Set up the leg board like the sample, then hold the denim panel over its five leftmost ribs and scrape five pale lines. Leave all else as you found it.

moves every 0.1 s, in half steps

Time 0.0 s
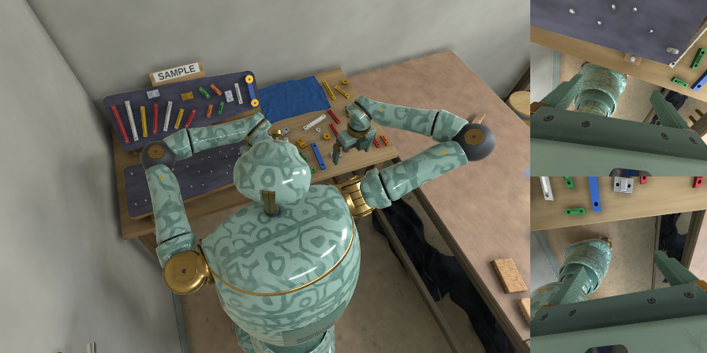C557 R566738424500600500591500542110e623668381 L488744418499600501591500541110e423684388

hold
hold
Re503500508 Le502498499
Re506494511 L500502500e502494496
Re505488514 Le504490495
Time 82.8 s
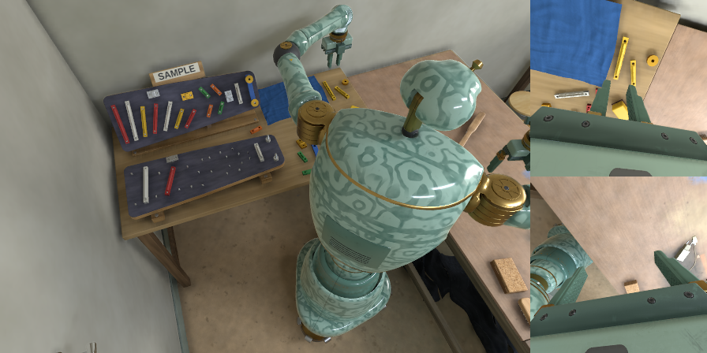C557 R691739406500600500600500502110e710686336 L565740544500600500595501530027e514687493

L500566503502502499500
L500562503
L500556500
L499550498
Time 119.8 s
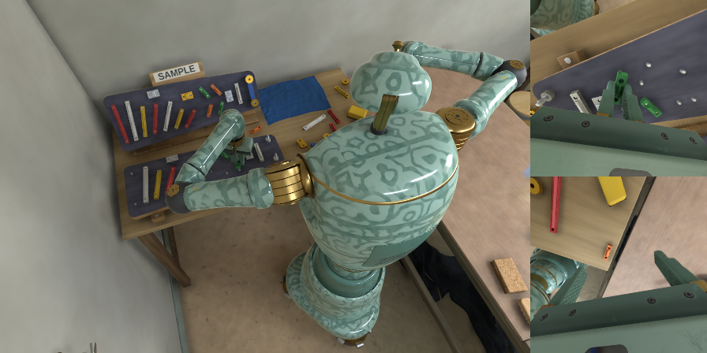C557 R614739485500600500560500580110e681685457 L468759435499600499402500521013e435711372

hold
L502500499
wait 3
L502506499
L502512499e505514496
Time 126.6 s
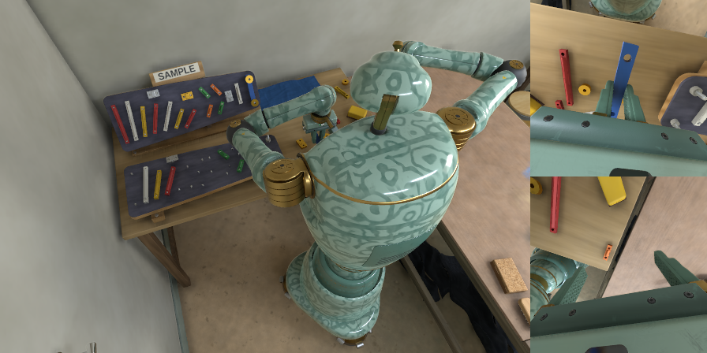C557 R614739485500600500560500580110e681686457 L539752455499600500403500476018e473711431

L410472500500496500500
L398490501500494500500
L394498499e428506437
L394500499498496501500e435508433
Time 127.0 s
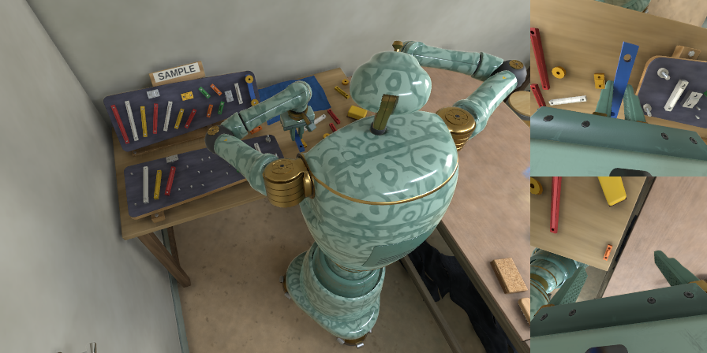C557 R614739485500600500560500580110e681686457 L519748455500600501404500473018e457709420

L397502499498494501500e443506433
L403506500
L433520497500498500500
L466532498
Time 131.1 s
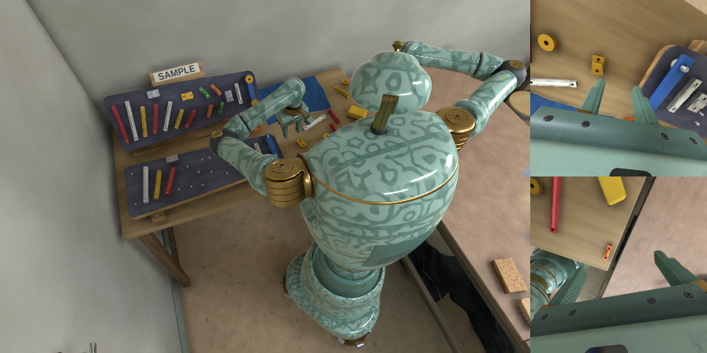C557 R614739485500600500560500580110e681685457 L520755466500600499412499453044e463713424

L553540528502488499500
L535554516
L515552506
L503538500
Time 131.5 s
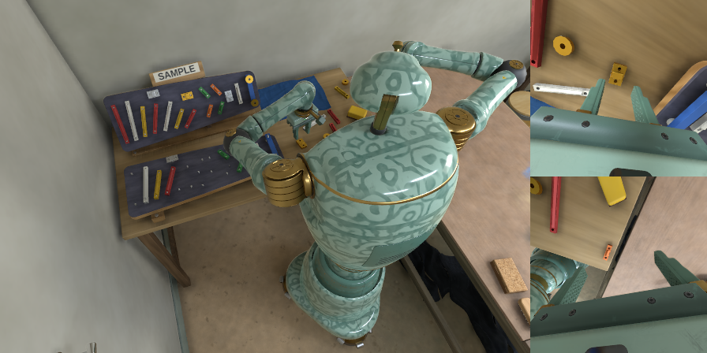C557 R614739485500600500560500580110e681686457 L528765470500600499415500448044e471719426

L499518498
hold
hold
L503516500500504500500e508518494
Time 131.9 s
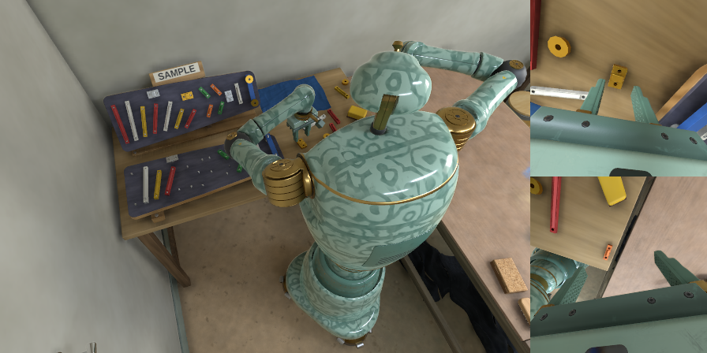C557 R614739485500600500560500580110e681686457 L528767470500600500414500448044e472721425

L503532500501508502500e514530489
L503538500501508502500
L503536500
L502534499500502500500
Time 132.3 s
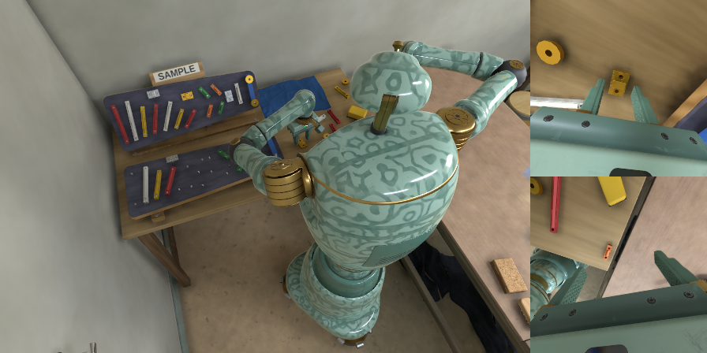C557 R614739485500600500560500580110e681685457 L528774471499600500412499452044e474727423

L502528499
L500514500
L499504498
hold
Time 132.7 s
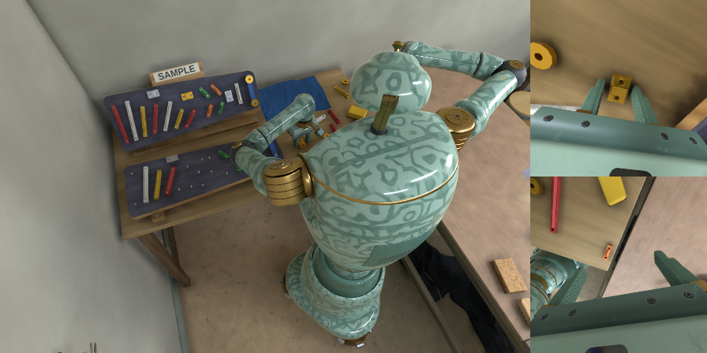C557 R614739485500600500560500580110e681685457 L528778471499600500412499453044e475729422

L500498500500500500460
L500498500500500500460
L502498499500500500471
hold
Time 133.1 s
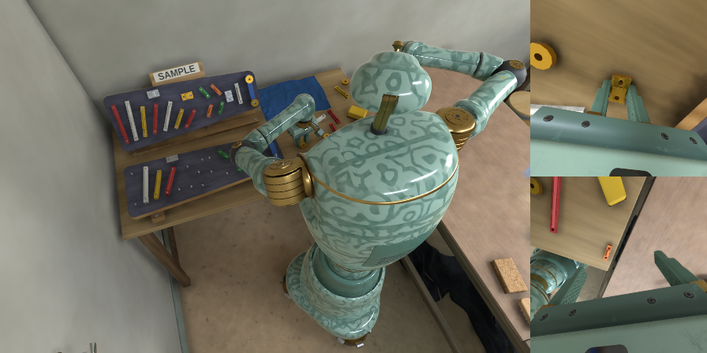C557 R614739485500600500560500580110e681685457 L529778471499600500412499453027e475729422

hold
hold
L500470500
L500440500
L497420500
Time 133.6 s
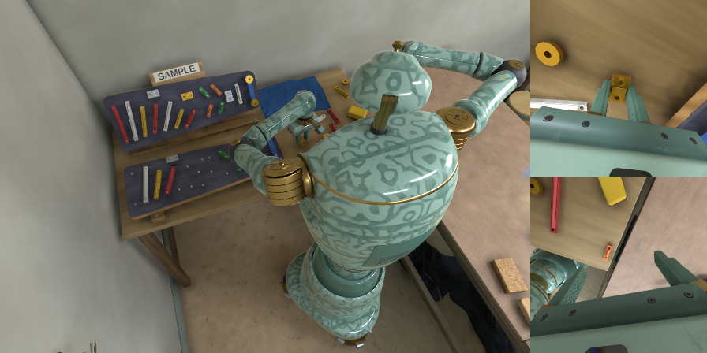C557 R614739485500600500560500580110e681685457 L529772471499600500412500453027e474725424

L496412498
L481414494
L464424489500498500500
L455448486500486500500
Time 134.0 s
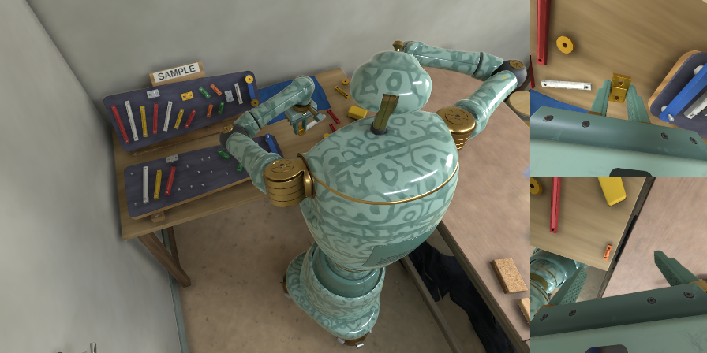C557 R614739485500600500560500580110e681685457 L525755470499600501412500452027e467713427

L449472486498470501500e458476481
L435488483498462501500
L422494479500462500500
L411498474500462500500
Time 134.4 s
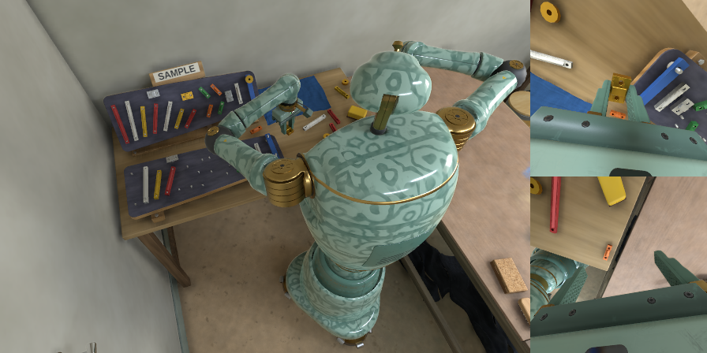C557 R614739485500600500560500580110e681686457 L511751466499600501427500432027e456709420

L408500474500460500500
L409498475499460498500
L409498475498462501500
L408500474498462501500e458492434
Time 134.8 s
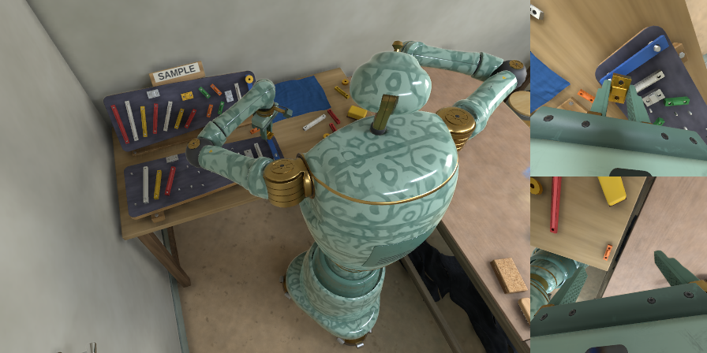C557 R614739485500600500560500580110e681686457 L491751461500600500449500414027e444706407

L410500473500462500500e463494433
L408498474500462500500
L409498475498462501500
L409498475498460501500
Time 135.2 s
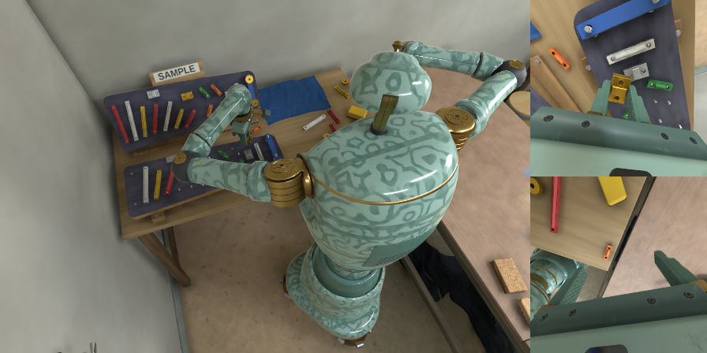C557 R614739485500600500560500580110e681686457 L472751455500600500476500403027e437704392

L408498474500460500500
L408498474500462500500
L409500475501462502500
L409498475501462502500
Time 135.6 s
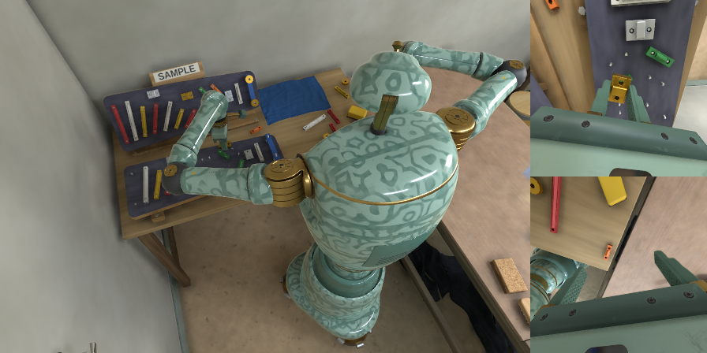C557 R614739485500600500560500580110e681686457 L452751450500600500505500400027e433700380

L414500475500462500500
L427508479498468501500
L446516485498474501500
L468532491501486502500
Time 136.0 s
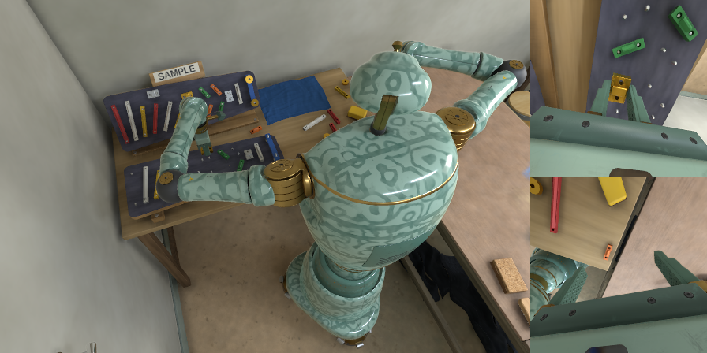C557 R614739485500600500560500580110e681686457 L436753446500600500529499404027e431699374

L485542494
L495528496
L499508498500500500500
hold
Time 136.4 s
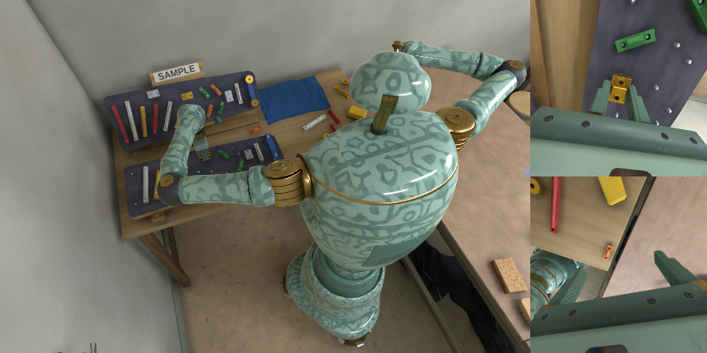C557 R614739485500600500560500580110e681686457 L434759445500600500531500405027e432700372

hold
L502504499
L500510497
L500514497
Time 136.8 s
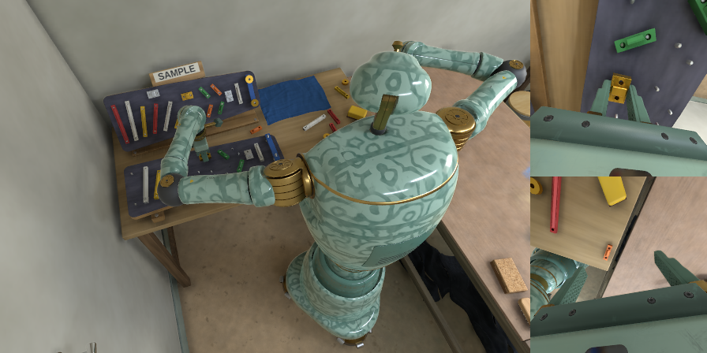C557 R614739485500600500560500580110e681686457 L434761445500600500531500405027e432701372

L500514497
L502512499
L500512500
L500508500
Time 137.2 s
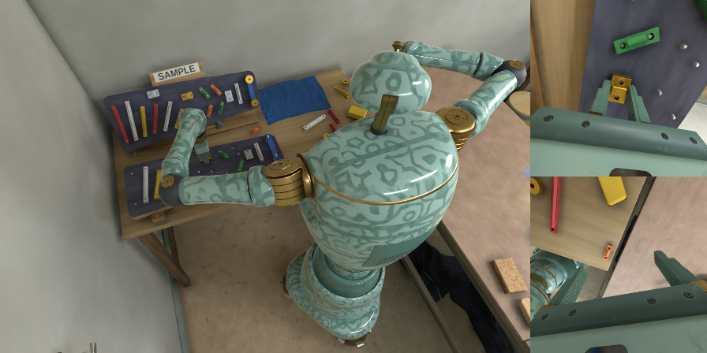C557 R614739485500600500560500580110e681686457 L434764445500600500531500405027e432702372

hold
hold
L502498499500500500510
L502498499500500500506
hold
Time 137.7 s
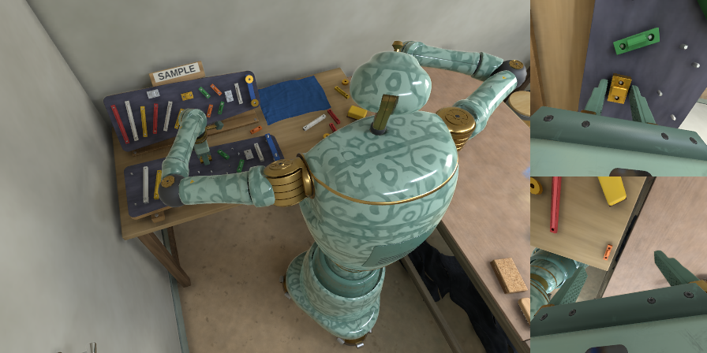C557 R614739485500600500560500580110e681686457 L434764445500600500531500405033e432702372

hold
L500496500
L501472502
L508446504
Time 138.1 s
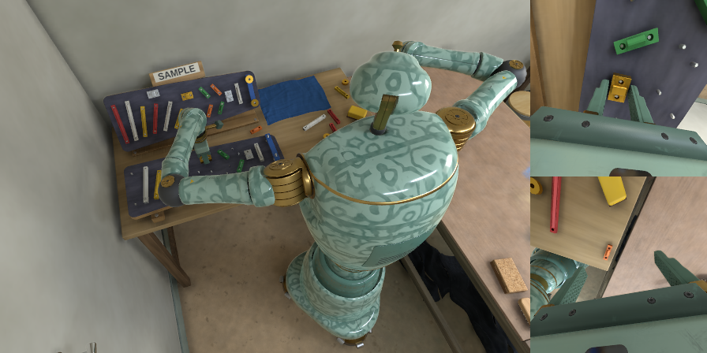C557 R614739485500600500560500580110e681686457 L434762445500600500531500405033e432701372

L530438513500498500497
L552444523498496501500
L578466537498492501500
L595486547500490500500
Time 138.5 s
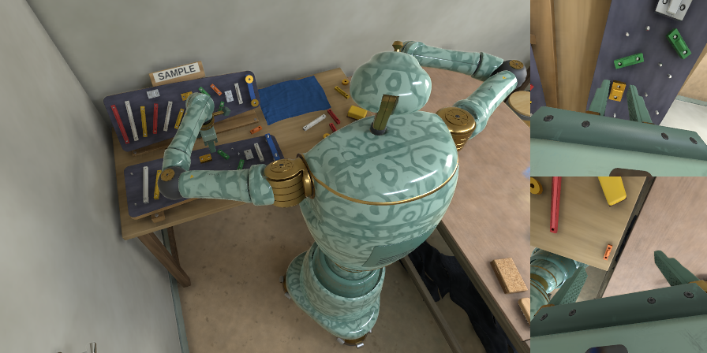C557 R614739485500600500560500580110e681686457 L445751450499600500534500406030e432699379

L602498549500490500500
L602500549500490500500
L603500548499492498500
L603498548500492497500
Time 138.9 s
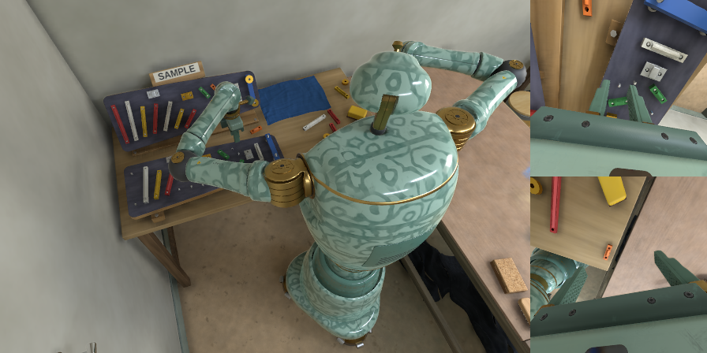C557 R614739485500600500560500580110e681686457 L464751459499600500540500408030e437701395

L602498549502490499500
L602500549500490500500
L604500549500492500500
L604498549502492499500
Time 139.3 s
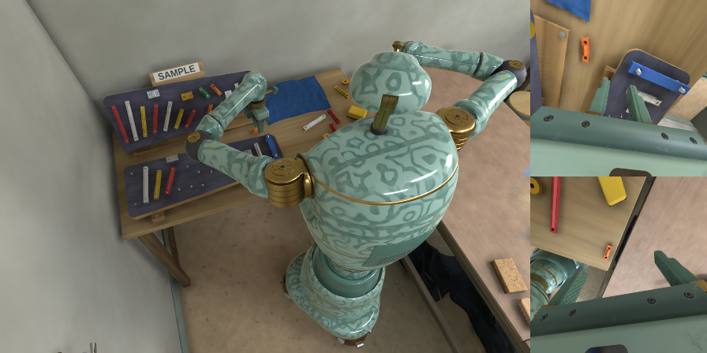C557 R614739485500600500560500580110e681686457 L489751471499600499547500412030e447701413

L602498549502492499500
L600498547502490499500
L602498549502490499500e579502566
L602500549502492499500e585502561
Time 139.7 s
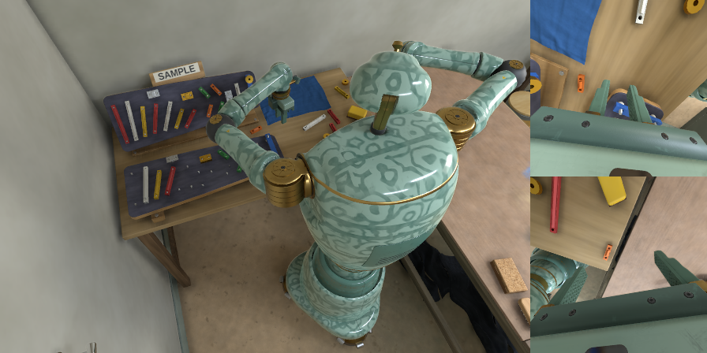C557 R614739485500600500560500580110e681686457 L511750482499600500553500415030e463701428

L603500548502492499500e592500556
L602500549502490499500
L599506549502490499500
L591516545502490499500
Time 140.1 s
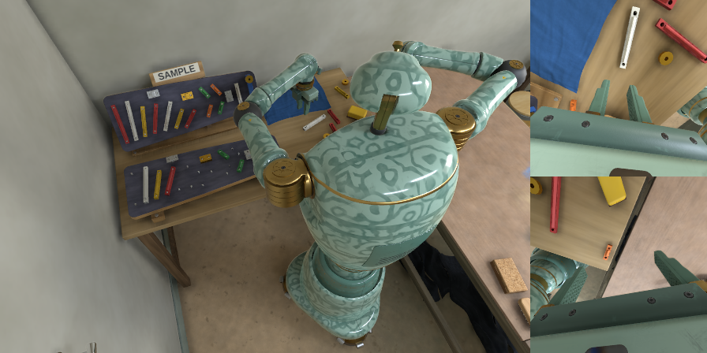C557 R614739485500600500560500580110e681685457 L532751493499600500559500419030e484700439

L570542533
L547564522502498499500
L523568510
L507558502
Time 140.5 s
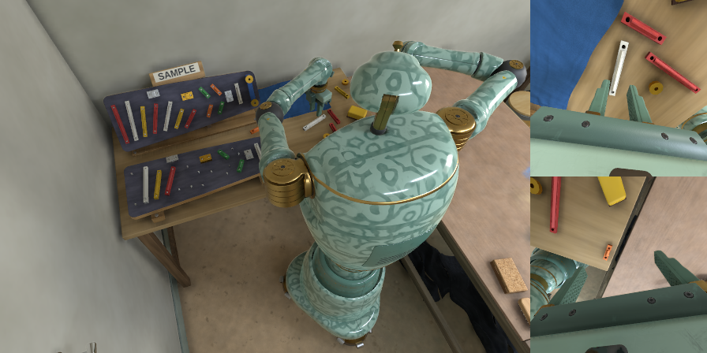C557 R614739485500600500560500580110e681686457 L544762498500600500561500421030e499705441

L497534500
L497512500
hold
hold
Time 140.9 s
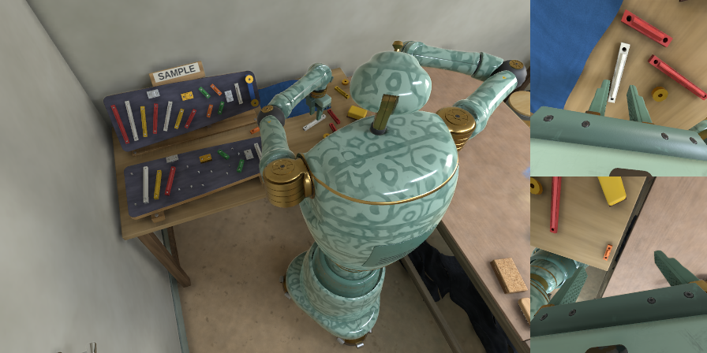C557 R614739485500600500560500580110e681685457 L544767498500600500561500420030e499708441

hold
hold
L497498500
hold
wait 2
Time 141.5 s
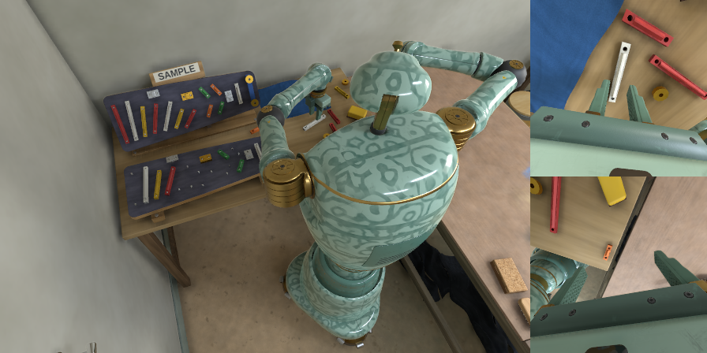C557 R614739485500600500560500580110e681686457 L543767498500600500561500420030e499708441

L498516501
L500532503
L502538503
L502536503
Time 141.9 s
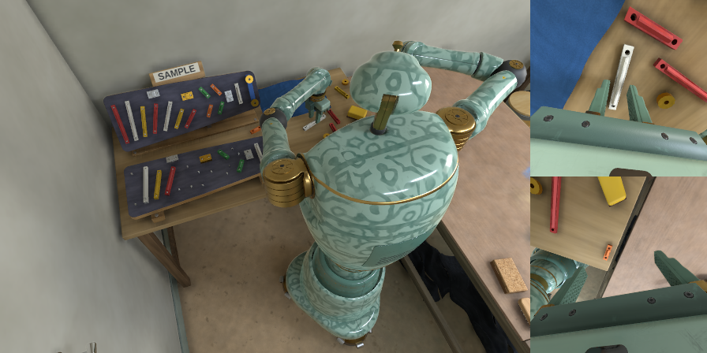C557 R614739485500600500560500580110e681686457 L543773499500600500561500420030e501710440

L500534500
L499528498501500502500
L502516499
hold
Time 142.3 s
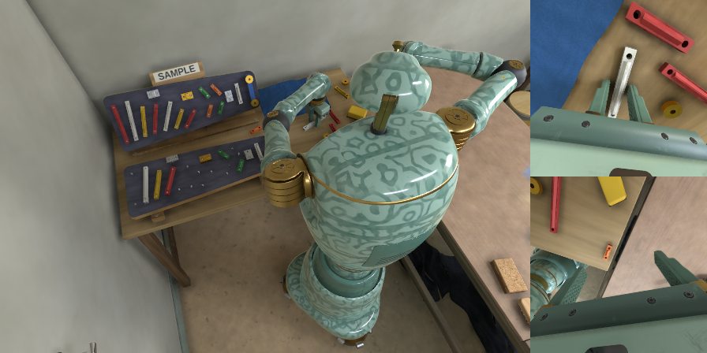C557 R614739485500600500560500580110e681686457 L543778499499600500561501420030e504713439

hold
L499498498500500500470
hold
hold
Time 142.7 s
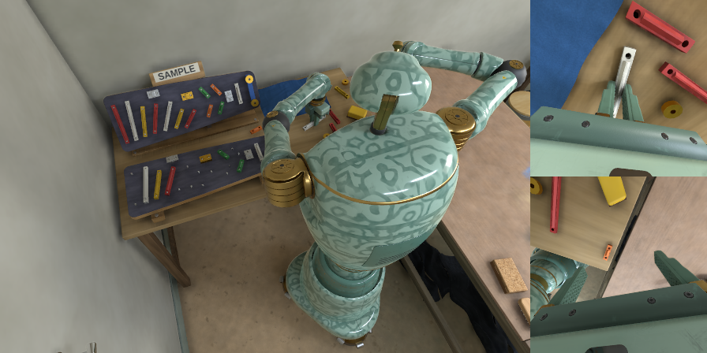C557 R614739485500600500560500580110e681685457 L543778499499600500561501420013e503713439

hold
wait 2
L500472500
L500442500
L500420500
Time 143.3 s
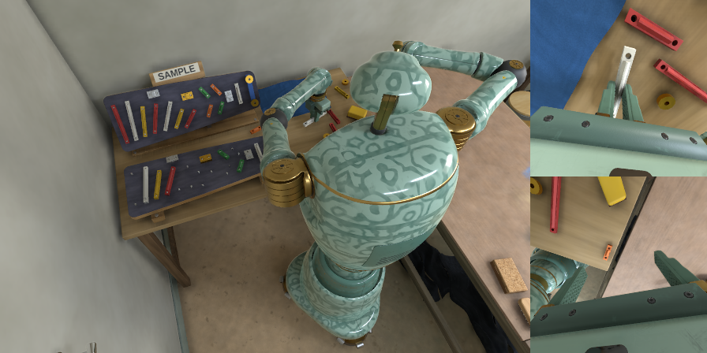C557 R614739485500600500560500580110e681685457 L543770499499600501561501420013e502711440

L499412498
L499408498
L496410498
L482414499
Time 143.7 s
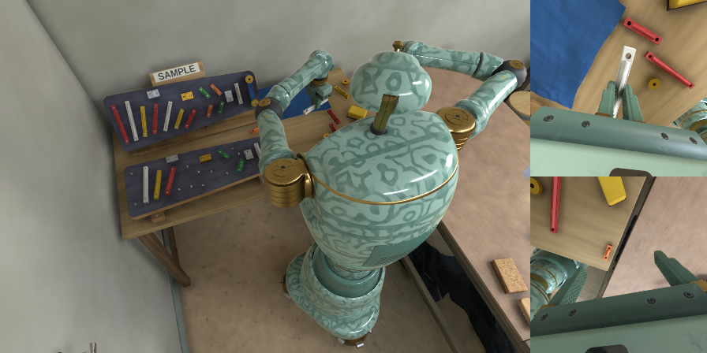C557 R614739485500600500560500580110e681686457 L543751499499600501561501421013e498701442

L460424497
L429448495499494498500
L404474492499490498500
L390490493498488501500
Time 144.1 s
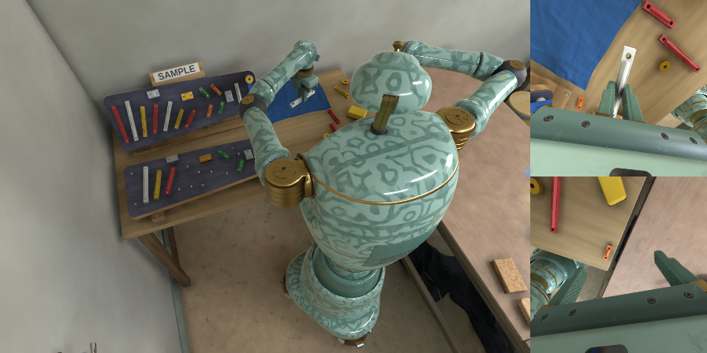C557 R614739485500600500560500580110e681686457 L526741498500600501564501423013e485695440

L387496492498490501500
L390500493500490500500
L390500493500490500500
L390500493500490500500
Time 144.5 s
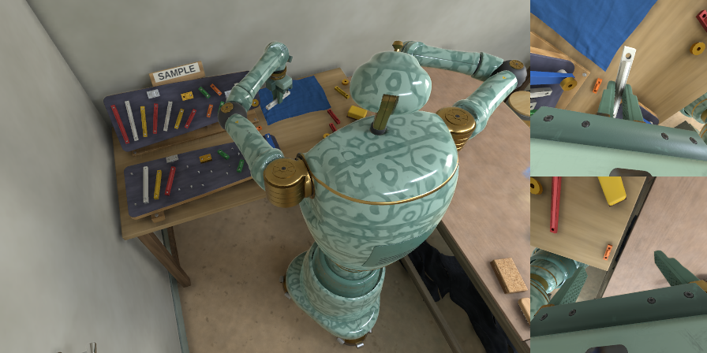C557 R614739485500600500560500580110e681686457 L502741496500600500570500429013e470695434

L397504492500490500500
L428520494
L462532496
L487524500498498501500
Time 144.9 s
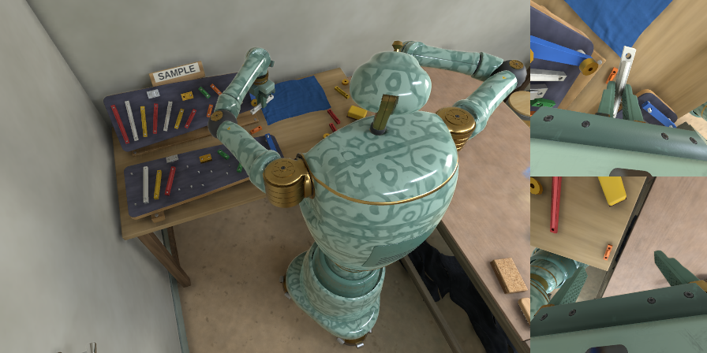C557 R614739485500600500560500580110e681686457 L489746495500600500573500431013e462698428

L497508500
hold
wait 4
L502498499
hold
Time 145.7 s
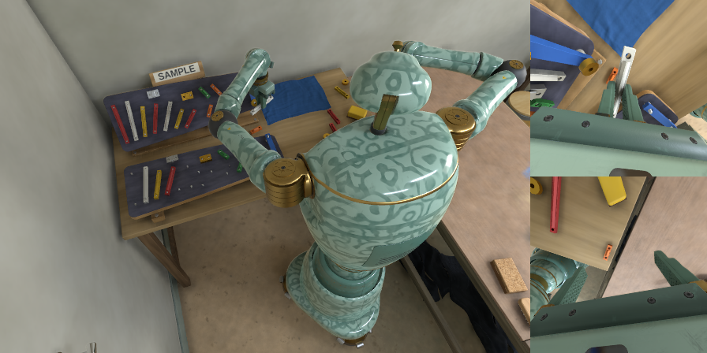C557 R614739485500600500560500580110e681685457 L489746496500600500573500432013e463698428

hold
hold
B500501503
B501503513
B502506527
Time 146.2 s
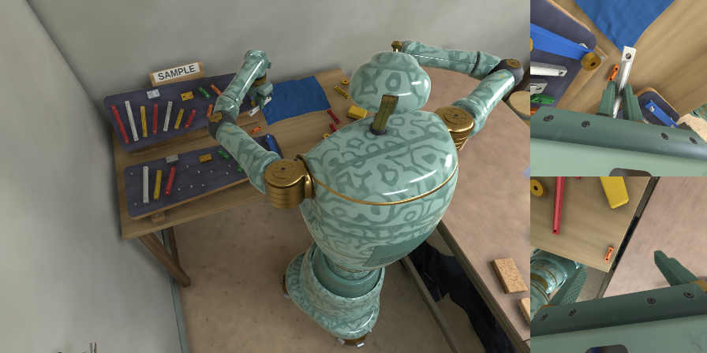C557 R611739486500600500558500582110e679685459 L485746493500600500575500434013e461698427

B502509541
B503511552
B503513562
B504515569
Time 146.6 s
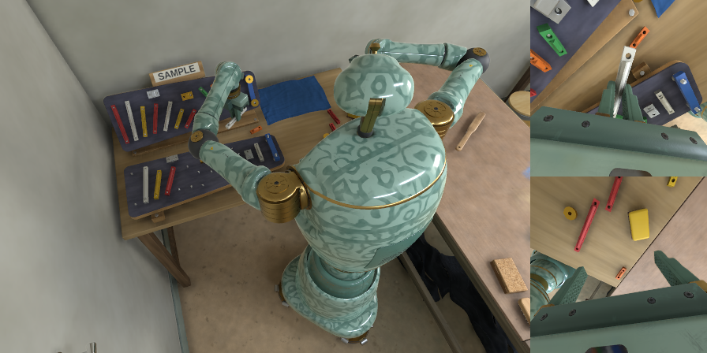C557 R586739490500600500544500590110e660685473 L461746477500600500585500447013e449698409

B504517574
B504517575
B504516574
B504515569
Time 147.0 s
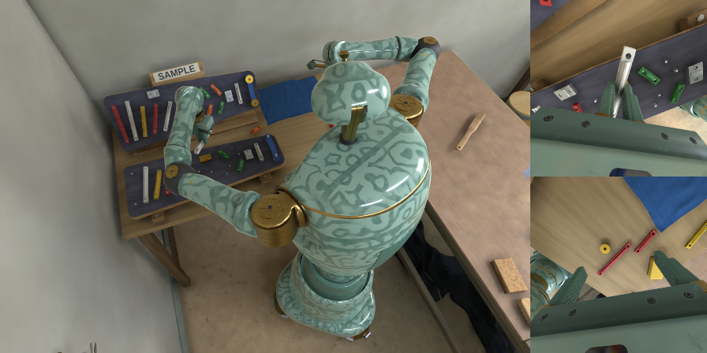C557 R551739489500600500523500597110e627686489 L432746449500600500594500467013e436698380

B503514562
B502512553
B502509542
B502506528
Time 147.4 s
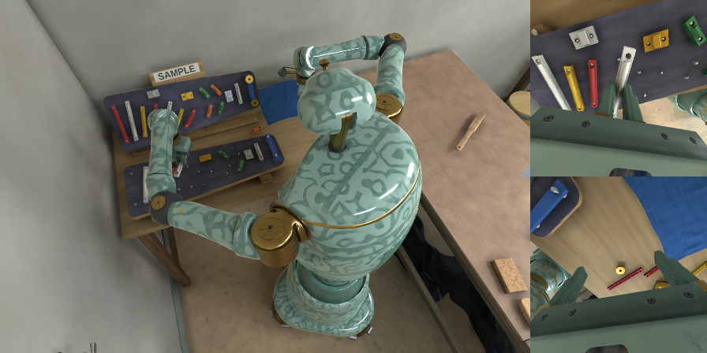C557 R528739484500600500508500600110e602685496 L417746427500600500598500481013e430698357

B501503514
hold
hold
hold
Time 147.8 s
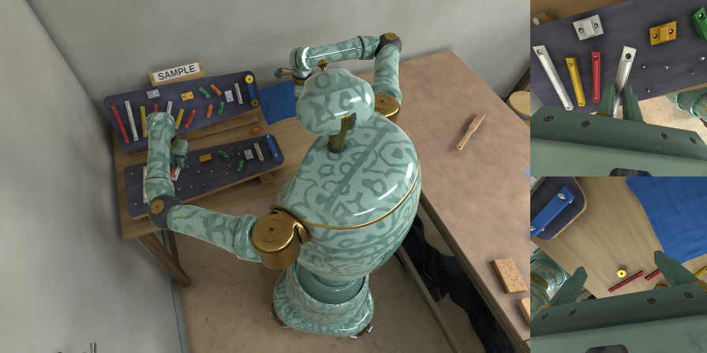C557 R527739484500600500507500600110e598685497 L416746425500600500598500482013e430698354

hold
L500516497
L501532494
L500542493
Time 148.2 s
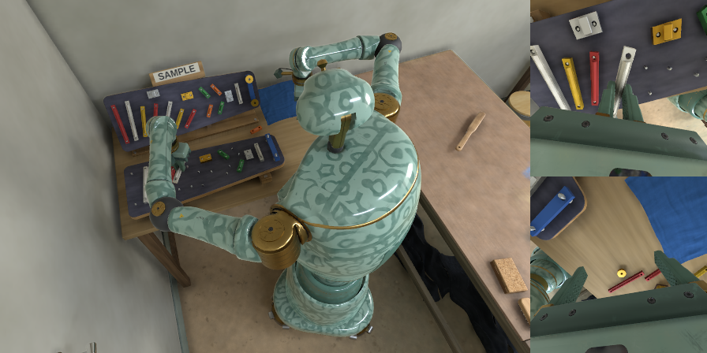C557 R527739484500600500507500600110e598686496 L416751424500600500598500482013e430701354

L498542494501500502500
L498542494
L500538493
L499530496
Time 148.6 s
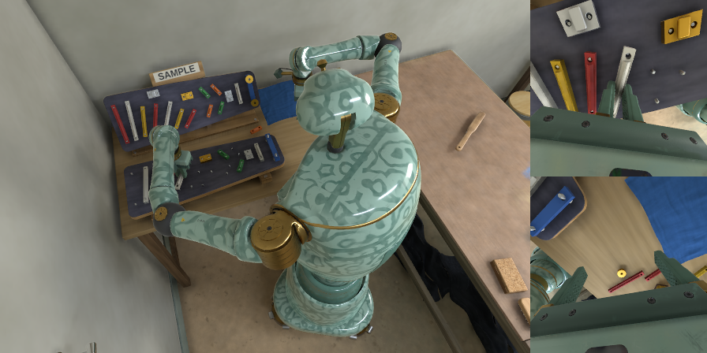C557 R527739484500600500507500600110e598686496 L415759423500600500598500482013e431706352

L502522499
L502518499
L500516500
L500510500
